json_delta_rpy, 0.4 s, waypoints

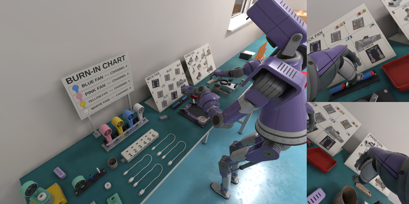R 467 -264 119, 41 -6 -91, 91 7 40, 25, tips 15 27 124, 24 67 125, 6 67 125, -10 40 66. L 559 6 67, 37 -13 -92, -93 -4 -37, 25, tips 15 -27 124, 23 -67 125, 6 -68 125, -10 -40 65. Base. Camera -23 918 899, 56 -51 -65, -70 -71 -5

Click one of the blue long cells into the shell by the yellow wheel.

{"right": {"position": {"x": -0.1, "y": 0.6, "z": -0.2}, "grip": 0.29, "thumb": {"thumb_x": -0.4, "thumb_y": -2.2, "thumb_z": 0.7}, "index": {"index_x": 0.4, "index_y": 0.4, "index_z": 0.3}, "middle": {"middle_x": 0.0, "middle_y": 1.2, "middle_z": 0.7}, "ring": {"ring_x": 0.0, "ring_y": 0.0, "ring_z": 0.9}}, "left": {"position": {"x": 2.5, "y": -0.8, "z": -5.6}, "rotation": {"roll": 1.3, "pitch": 5.0, "yaw": 0.0}, "grip": 0.29, "thumb": {"thumb_x": 0.1, "thumb_y": 2.3, "thumb_z": 0.7}, "index": {"index_x": -0.1, "index_y": -1.7, "index_z": 0.9}, "middle": {"middle_x": 0.0, "middle_y": -0.9, "middle_z": 0.9}, "ring": {"ring_x": 0.3, "ring_y": 0.0, "ring_z": 0.8}}, "base": {"forward": 0.0, "left": 0.2, "turn_left": 0.0}}
